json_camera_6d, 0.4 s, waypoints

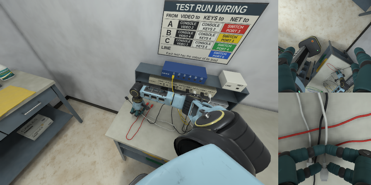R 3 149 737, 7 75 66, -68 52 -52, 0, tips 19 -4 110, 19 7 110, -19 12 108, -19 -13 108. L -494 -19 121, 0 71 71, -22 -69 69, 112, tips 19 66 131, 19 -66 131, -19 -66 131, -19 66 131. Base. Head -38 45. Camera 647, 0 -71 -71
{"right": {"position": [0.003, 0.149, 0.737], "rotation": [0.732, 0.410, -0.544, -0.677, 0.524, -0.517], "gripper": 0.000, "thumb": [0.019, -0.004, 0.110], "index": [0.019, 0.007, 0.110], "middle": [-0.019, 0.012, 0.108], "ring": [-0.019, -0.013, 0.108]}, "left": {"position": [-0.494, -0.019, 0.121], "rotation": [-0.975, 0.159, -0.156, -0.223, -0.691, 0.688], "gripper": 0.112, "thumb": [0.019, 0.066, 0.131], "index": [0.019, -0.066, 0.131], "middle": [-0.019, -0.066, 0.131], "ring": [-0.019, 0.066, 0.131]}, "base": [0.000, 0.000, 0.000], "head": [-0.664, 0.785]}

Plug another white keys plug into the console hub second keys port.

{"right": {"position": [0.039, 0.104, 0.661], "rotation": [0.560, 0.533, -0.635, -0.827, 0.402, -0.392], "gripper": 0.000, "thumb": [0.019, 0.009, 0.098], "index": [0.019, -0.013, 0.091], "middle": [-0.019, -0.005, 0.094], "ring": [-0.019, 0.004, 0.094]}, "left": {"position": [-0.494, -0.019, 0.121], "rotation": [-0.975, 0.160, -0.156, -0.223, -0.691, 0.688], "gripper": 0.112, "thumb": [0.019, 0.066, 0.131], "index": [0.019, -0.066, 0.131], "middle": [-0.019, -0.066, 0.131], "ring": [-0.019, 0.066, 0.131]}, "base": [0.000, 0.000, 0.000], "head": [-0.663, 0.785]}
